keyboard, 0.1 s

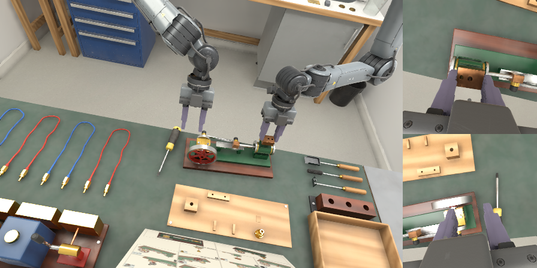R 48 580 475, -4 91 -42, -100 0 9, 42. L 318 635 498, -1 97 -25, -100 0 6, 39. Base. Camera 768, 10 79 60, 99 -13 0

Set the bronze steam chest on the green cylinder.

L> f2 x10
